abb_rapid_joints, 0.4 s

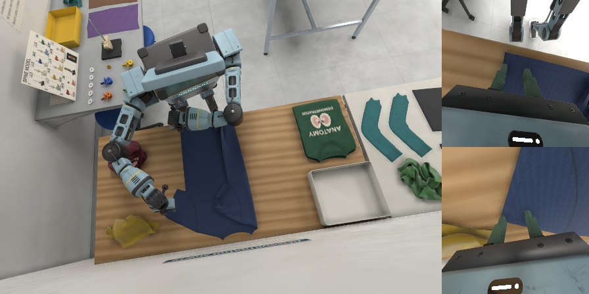R joints 107 48 -84 74 75 -78 42, 636 -381 38, 19 -7 -98, 25 97 -2, 39. L joints 109 -16 -97 103 92 -84 104, 206 -140 31, -19 5 -98, 27 96 -1, 34. Torso joints 395. Base. Camera 851 -56 1270, -33 5 -94, 40 91 -9
T_ROB_R: MoveAbsJ [107.4,47.6,-84.2,74.2,75.4,-78.2,42.0], vmax, fine, tool0;
T_ROB_R: g_MoveTo 38.7;
T_ROB_L: MoveAbsJ [109.1,-16.4,-97.4,103.0,91.5,-84.1,103.5], vmax, fine, tool0;
T_ROB_L: g_MoveTo 34.0;
Set_torso [395.0];
Set_base [0.0,0.0,0.0];

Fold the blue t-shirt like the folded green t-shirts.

T_ROB_R: MoveAbsJ [105.3,46.8,-84.0,72.1,75.0,-75.9,41.0], vmax, fine, tool0;
T_ROB_L: MoveAbsJ [107.6,-16.5,-99.0,102.4,90.3,-83.1,103.1], vmax, fine, tool0;
Set_base [0.0,0.2,0.0];
